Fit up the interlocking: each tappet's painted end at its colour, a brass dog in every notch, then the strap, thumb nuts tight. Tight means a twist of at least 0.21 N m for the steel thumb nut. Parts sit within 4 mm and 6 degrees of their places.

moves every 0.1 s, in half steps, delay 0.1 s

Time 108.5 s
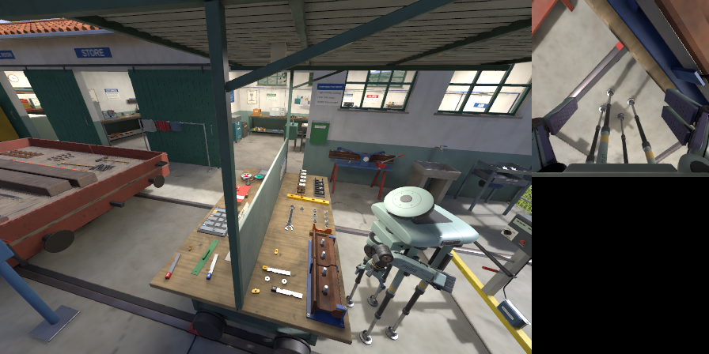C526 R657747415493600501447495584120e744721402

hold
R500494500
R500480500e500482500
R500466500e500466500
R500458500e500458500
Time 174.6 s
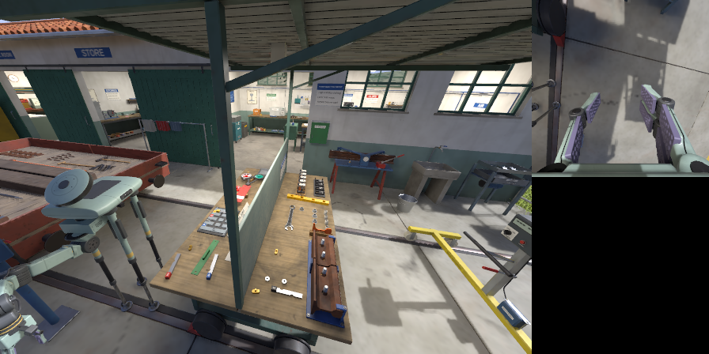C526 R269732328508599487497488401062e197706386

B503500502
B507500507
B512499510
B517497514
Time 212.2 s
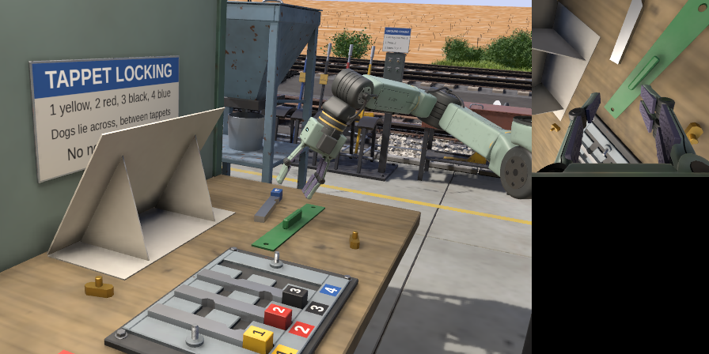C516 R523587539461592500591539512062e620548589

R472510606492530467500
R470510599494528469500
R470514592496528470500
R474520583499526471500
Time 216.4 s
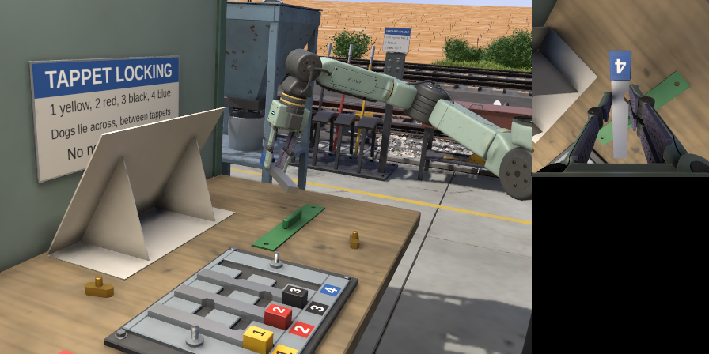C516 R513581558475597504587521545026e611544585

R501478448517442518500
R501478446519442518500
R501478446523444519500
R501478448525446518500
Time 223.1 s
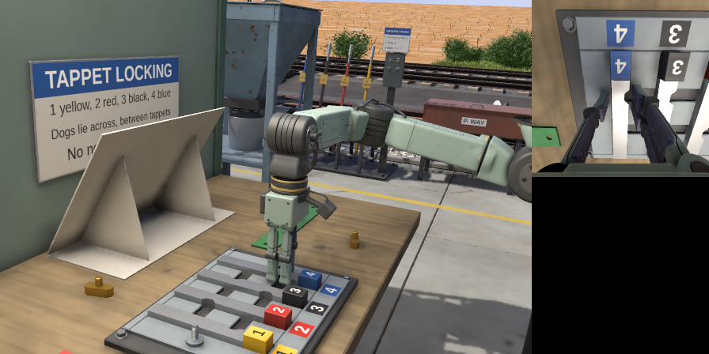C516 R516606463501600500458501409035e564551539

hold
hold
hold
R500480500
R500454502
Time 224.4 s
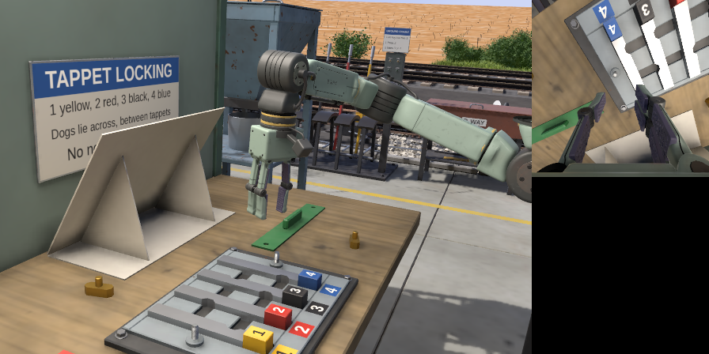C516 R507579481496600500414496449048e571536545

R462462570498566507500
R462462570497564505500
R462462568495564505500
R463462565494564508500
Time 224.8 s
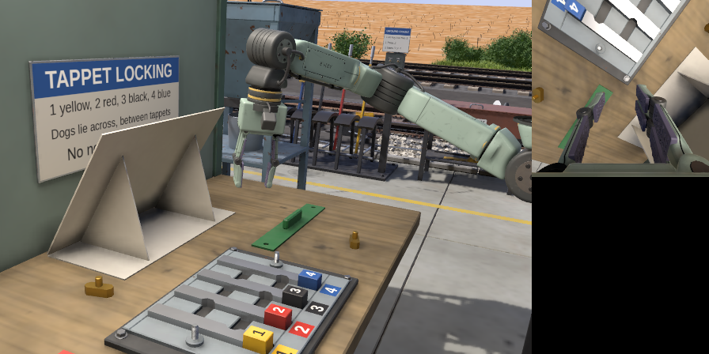C516 R498571496492600501400492497048e574531548

R464462567494564508500
R464462567493564506500
R466466562495560505500
R470470553495550505500
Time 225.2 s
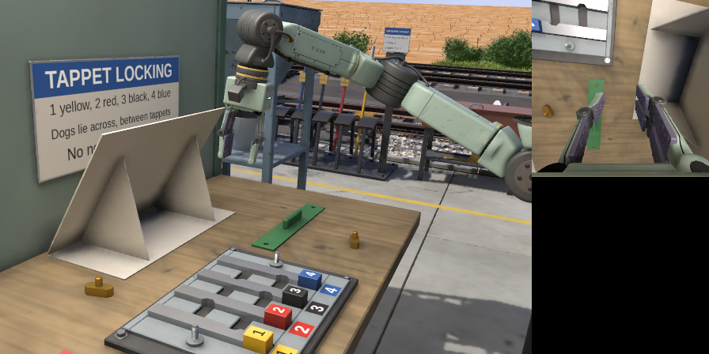C516 R490562511488599501411489545048e576528547

R479476538495536505500
R488486524497524503500
R492494510500512502500
hold
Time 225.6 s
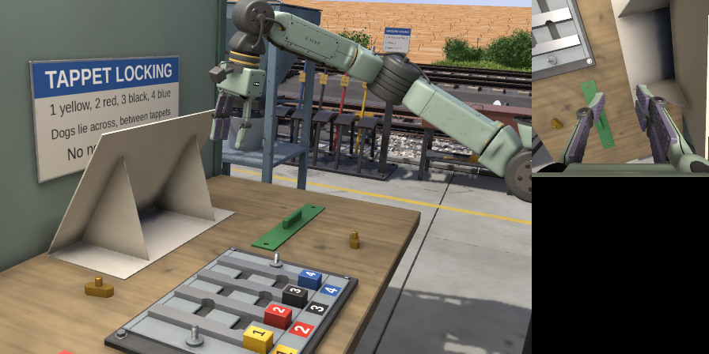C516 R486558518485599501425488566048e576526546

R500500500
hold
hold
B497497494
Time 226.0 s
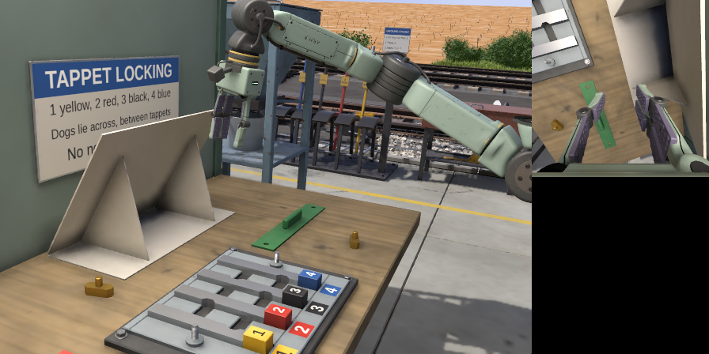C516 R486558519485599502426487566048e576526546

B491492483
B485486471
B479481460
B474477450
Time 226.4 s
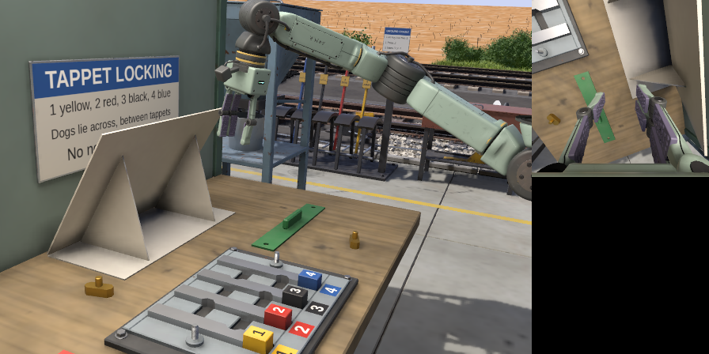C516 R493558535485599503430487570048e587526560

B469474442
B465471436
B462469430
B461468427
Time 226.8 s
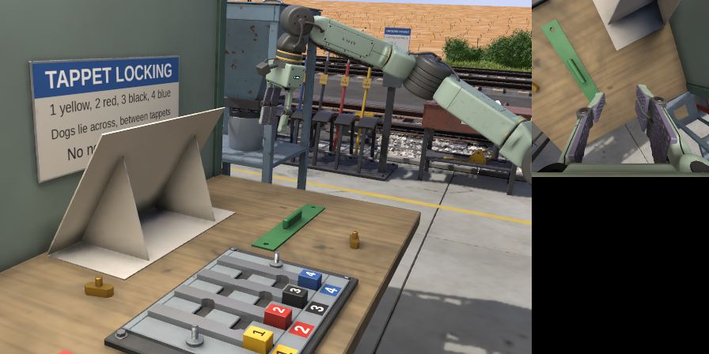C516 R521558582486599506444487582048e620526590

B461468427
B460467426
B462469430
B465471434
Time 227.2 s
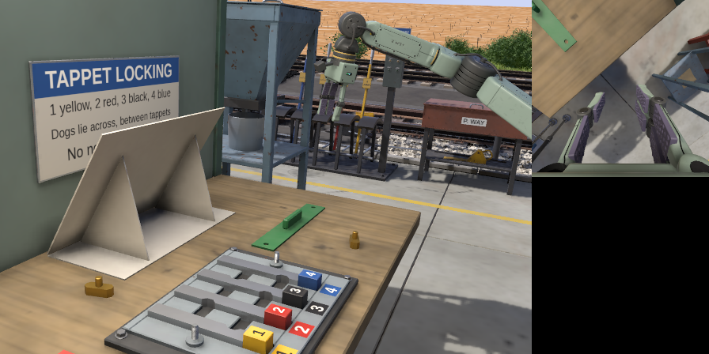C516 R565558630487599509464487592048e663526616

B469474441
B474477450
B478481458
B484486469
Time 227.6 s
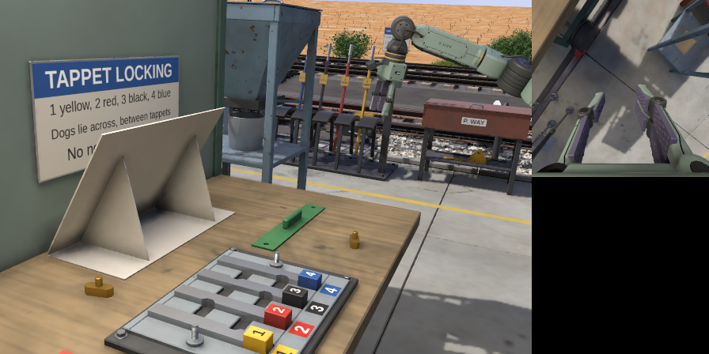C516 R605558660489599510480487597048e697526628

B490491481
hold
B502499500
B507498504
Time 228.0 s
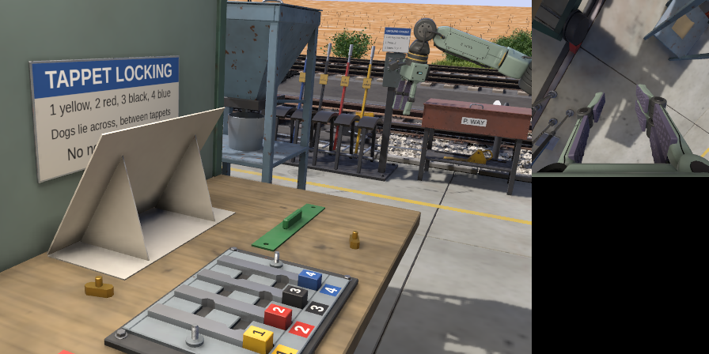C516 R618558667489599511485487598048e704526630

B511496506
B515494509
B519492511
B523490514
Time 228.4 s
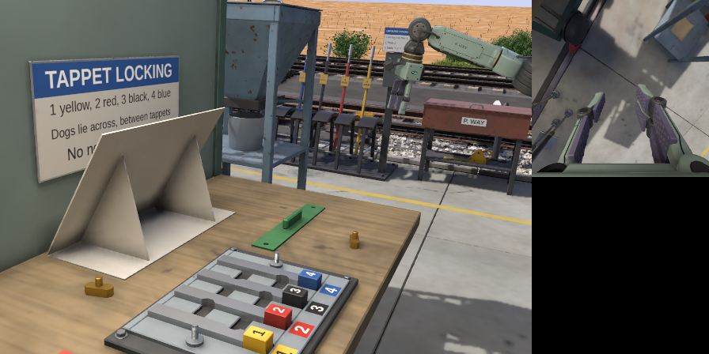C516 R612558668489599511483487598048e699526635

B527489516
B532487518
B536486521
B538485523
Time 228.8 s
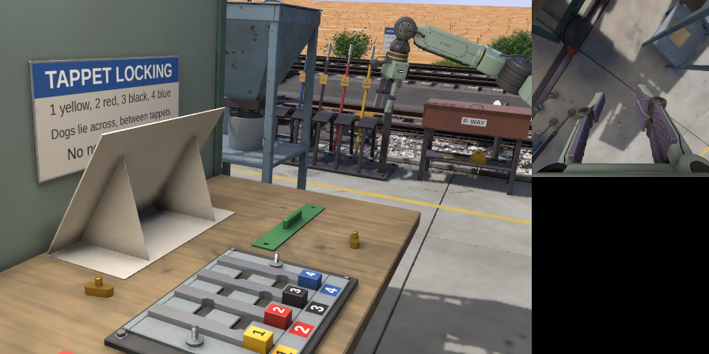C516 R600558673489599511478487597048e687526645

B542484524
B546483526
B550481529
B553480531
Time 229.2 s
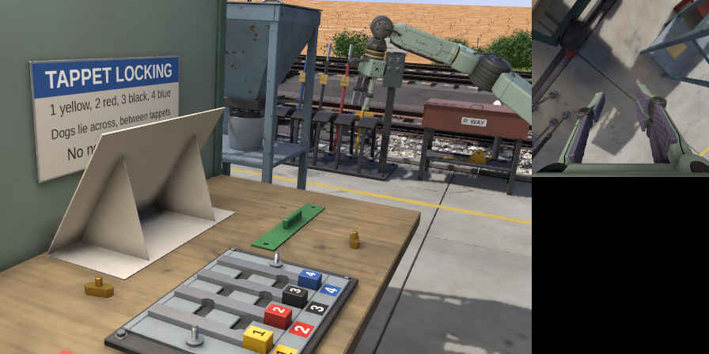C516 R581558679488599510470487595048e669526658

B556479533
B557479533
B560478535
B562477536
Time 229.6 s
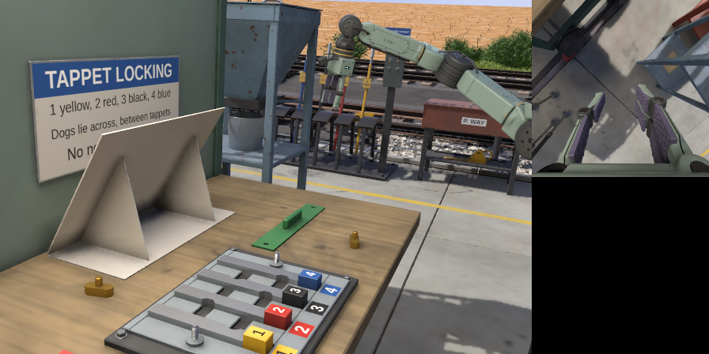C516 R555558684487599508461487591048e645526672

B564476537
B565476538
B567475539
B568475540
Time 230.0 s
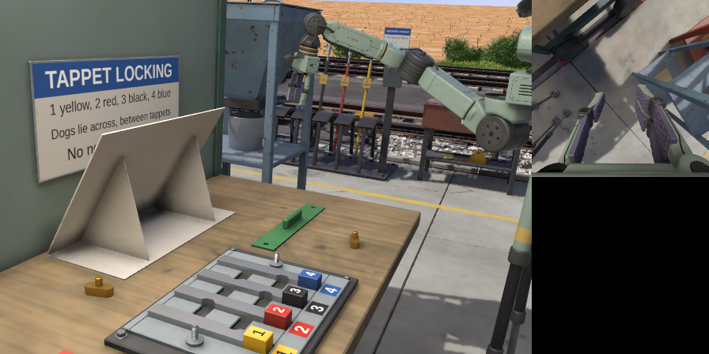C516 R526558687486599507451487586048e616526685

B569475539
B570474540
B569475540
B569475540
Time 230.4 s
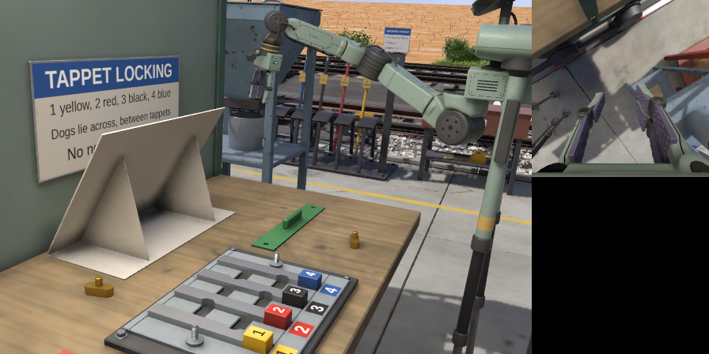C516 R494558686486599505441487579048e584526696

B571474541
B569475540
B569475541
B567475540
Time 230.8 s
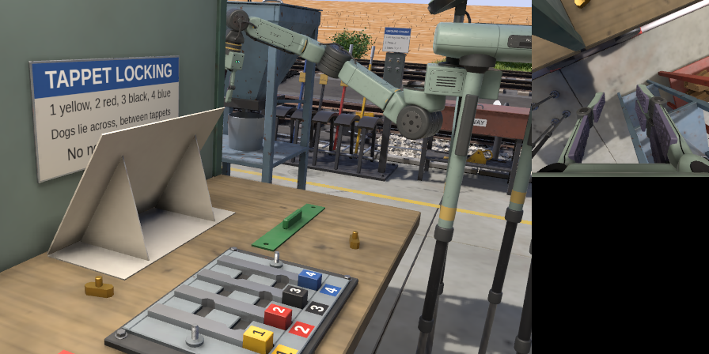C516 R462558681485599503431487571048e550526702

B566476538
B565476537
B561477535
B559478534
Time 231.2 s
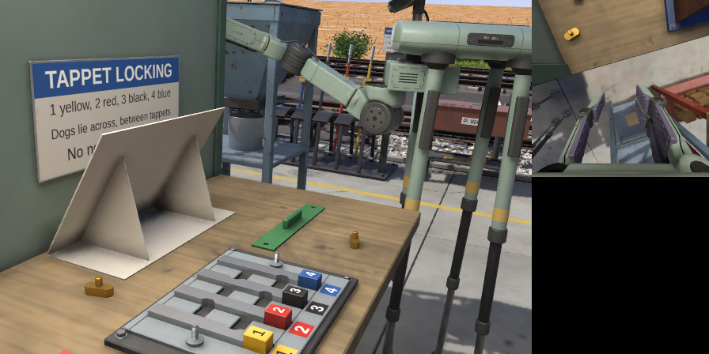C516 R433558673485599502423487563048e519526704

B557479533
B555480532
B551481530
B549481529
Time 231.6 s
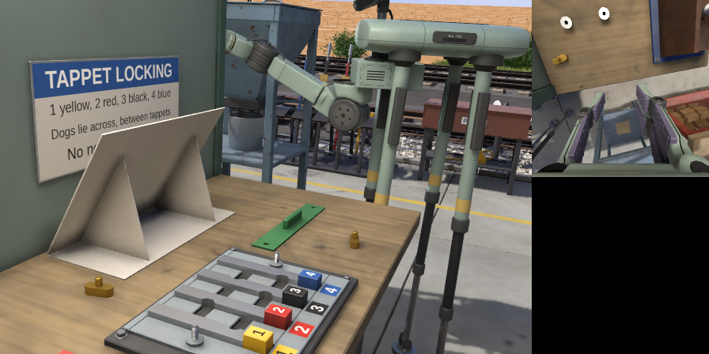C516 R409558663485599500417487555048e492526702

B546482527
B543483525
B538485522
B535487520
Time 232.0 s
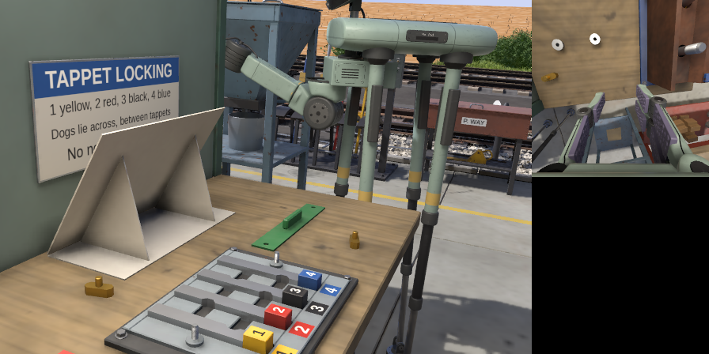C516 R391558654485599499413487548048e471526700

B531488518
B527490516
B523491514
B518493511
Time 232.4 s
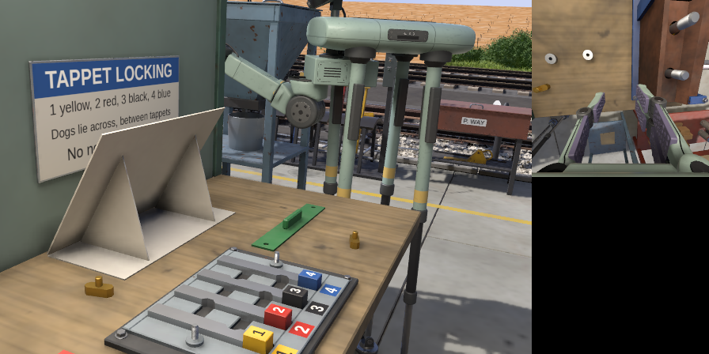C516 R379558647485599498411487543048e458526697

B514494509
B510496506
B506497503
hold
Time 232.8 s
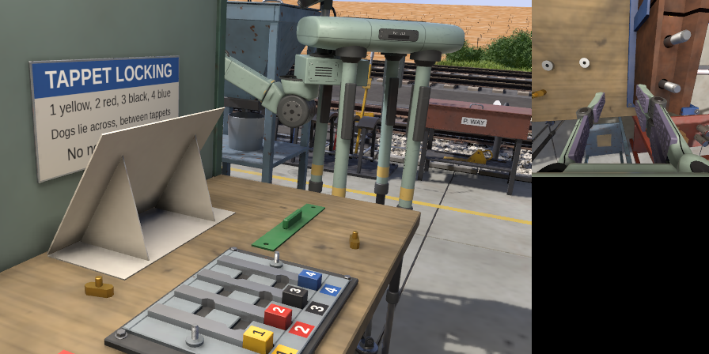C516 R374558644485599498410487541048e452526696

hold
hold
hold
hold
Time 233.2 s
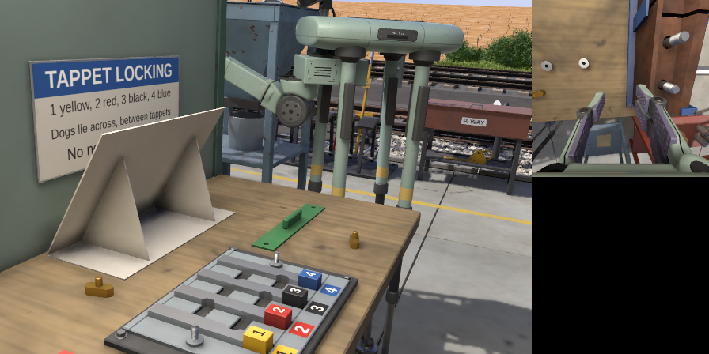C516 R374558644485599498410487541048e452526696

hold
R504506483496500501500
R506514459492500502500
R511524431486500503500
R515532407481500505500
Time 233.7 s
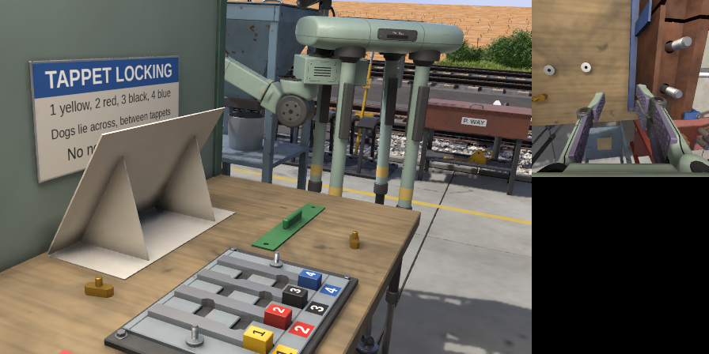C516 R375560638484598494410488542048e452528696

R518538394477500506500
R519540388475500506500
R520540385475500506500
R520540383475498506500
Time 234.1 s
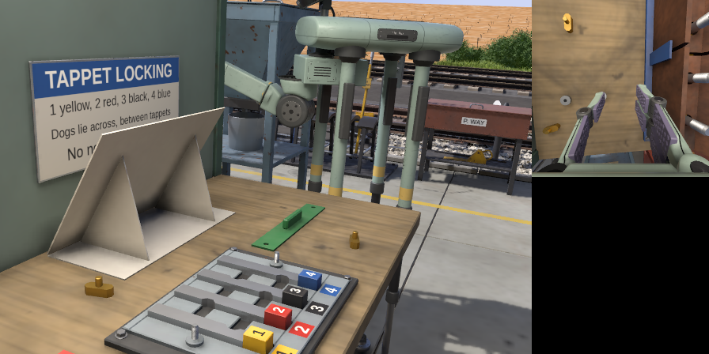C516 R379568614479595477411491544048e448534694

R518538386473498507500
R519538388473500507500
R519540390475500506500
R518540392477500506500
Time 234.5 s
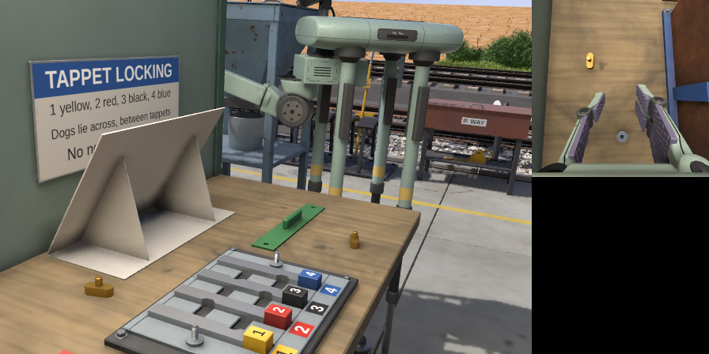C516 R383577590475588460411495544048e445541689

R516540401477500506500
R516538409479500505500
R513540422483500504500
R512542433485500504500
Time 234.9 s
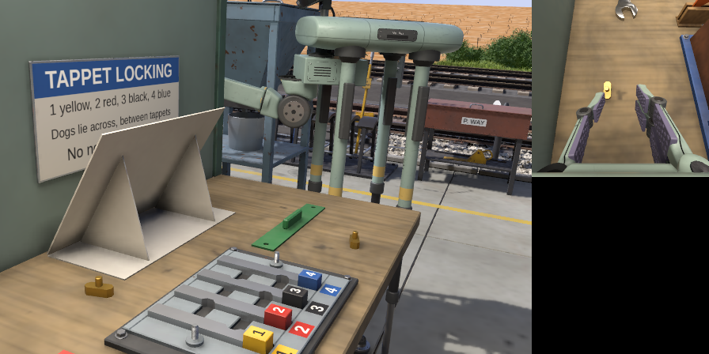C516 R387585569472580447411499545048e443549681

R506540453488500503500
R503534472493500504500
R501522487
hold
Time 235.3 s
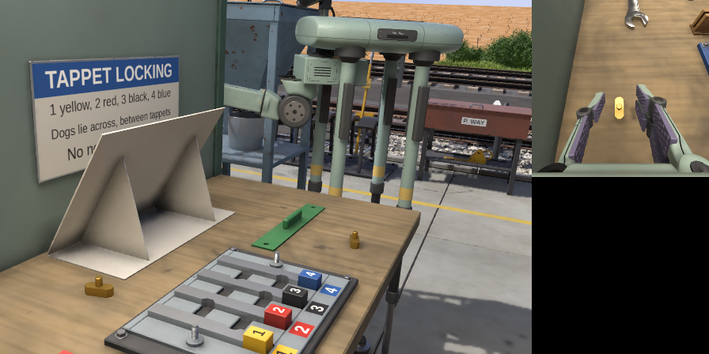C516 R388594560470576442411500545048e442553679

hold
hold
R500516502500500500480
R500532502
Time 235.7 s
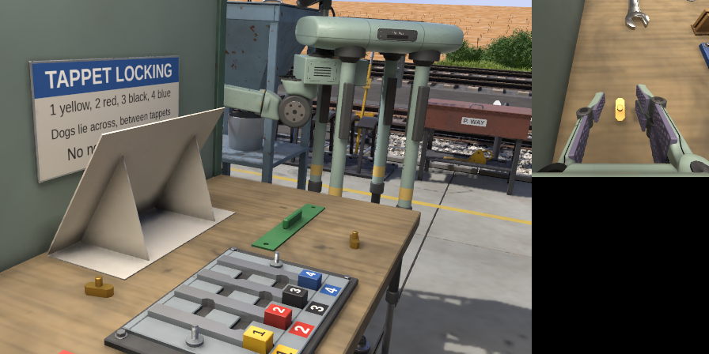C516 R389595560470575441411500545046e442554679

R499540502
R500538502500498498500
R500534502
R500526500500500500500
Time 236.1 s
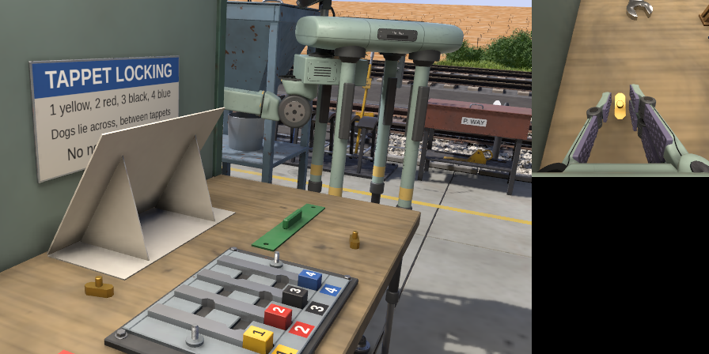C516 R388603560471575441410501544028e441558680

R500514500
hold
hold
R500500500500500500472
hold
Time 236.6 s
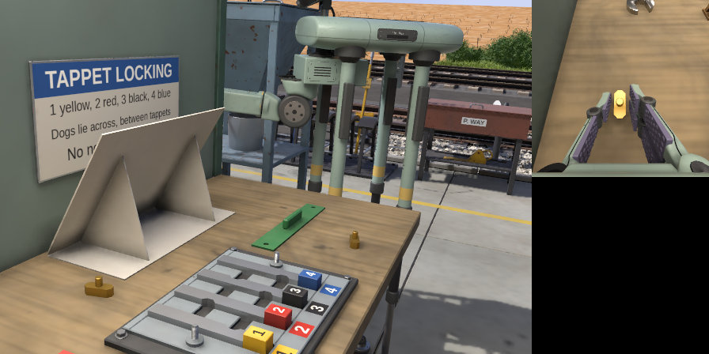C516 R388605560471575441410500544028e441559680

hold
hold
hold
hold
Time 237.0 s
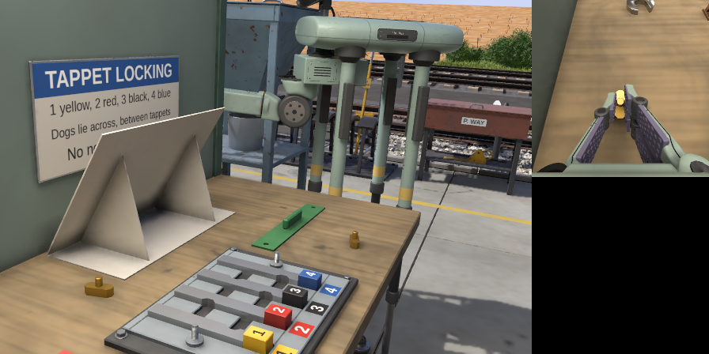C516 R388605560471575441410500544012e441559680

hold
hold
hold
hold
R500478500
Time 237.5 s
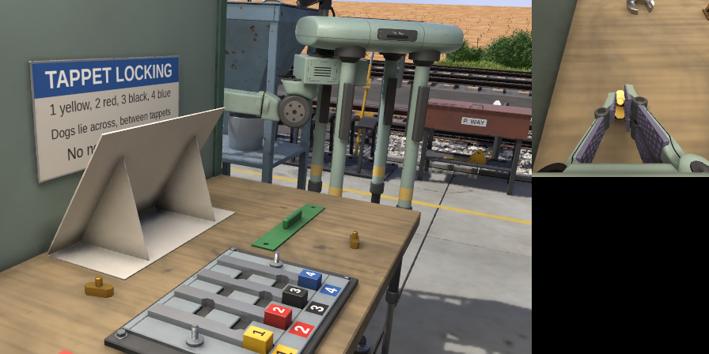C516 R388605560471575441410500544011e441559680

R500454500
R499428504
R501410510502502501500
R497402528508508506500
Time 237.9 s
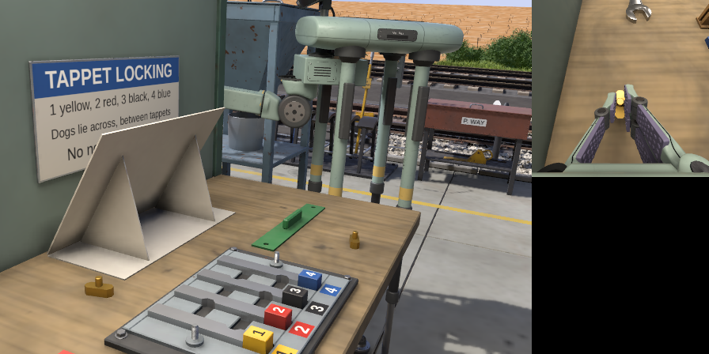C516 R388594561471575441410500545011e442552680

R496404549513512511500
R492416574519516512500
R491430593525518508500
R491434601529518499500e518454522
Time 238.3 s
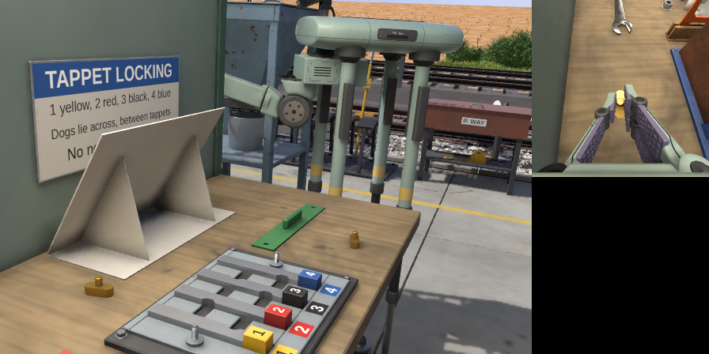C516 R387574573460579454416488553011e447536686

R492434603530516488500e511474510
R489438602529514476500e504488491
R491438601529514470500e506480474
R494446590526512466500
